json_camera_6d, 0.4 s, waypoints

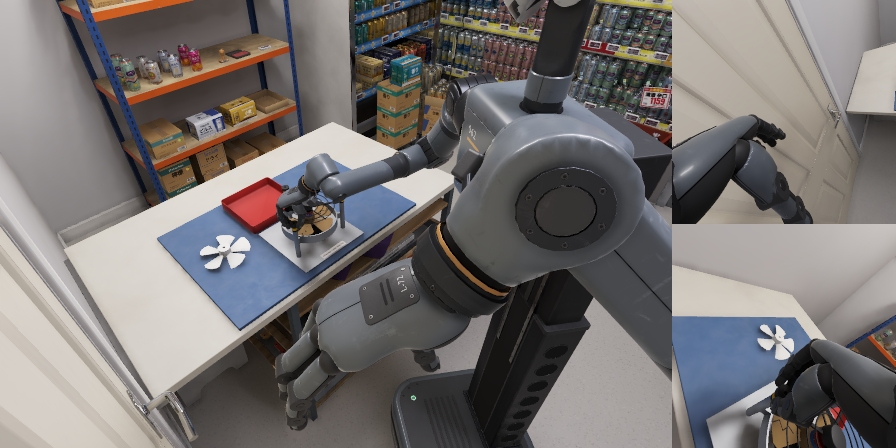R -130 0 1217, 6 76 65, -96 -13 24, 16, tips 18 29 123, 25 60 124, 6 62 124, -13 41 63. L 24 128 357, 5 76 65, 99 -12 6, 96, tips 17 13 122, 29 -106 123, 6 -107 125, -18 -107 121. Base. Camera 946, -5 -76 -65
{"right": {"position": [-0.130, 0.000, 1.217], "rotation": [-0.268, 0.635, -0.724, -0.961, -0.129, 0.243], "gripper": 0.016, "thumb": [0.018, 0.029, 0.123], "index": [0.025, 0.060, 0.124], "middle": [0.006, 0.062, 0.124], "ring": [-0.013, 0.041, 0.063]}, "left": {"position": [0.024, 0.128, 0.357], "rotation": [-0.125, -0.640, 0.758, 0.991, -0.120, 0.061], "gripper": 0.096, "thumb": [0.017, 0.013, 0.122], "index": [0.029, -0.106, 0.123], "middle": [0.006, -0.107, 0.125], "ring": [-0.018, -0.107, 0.121]}, "base": [0.000, 0.000, 0.000]}

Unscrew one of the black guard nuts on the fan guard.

{"right": {"position": [-0.126, 0.001, 1.217], "rotation": [0.536, 0.515, -0.669, -0.842, 0.389, -0.375], "gripper": 0.000, "thumb": [0.018, 0.045, 0.118], "index": [0.024, 0.051, 0.121], "middle": [0.006, 0.053, 0.120], "ring": [-0.013, 0.041, 0.059]}, "left": {"position": [0.024, 0.129, 0.357], "rotation": [-0.125, -0.640, 0.758, 0.991, -0.121, 0.061], "gripper": 0.096, "thumb": [0.017, 0.013, 0.122], "index": [0.029, -0.106, 0.123], "middle": [0.006, -0.107, 0.125], "ring": [-0.018, -0.107, 0.121]}, "base": [0.000, 0.000, -0.001]}
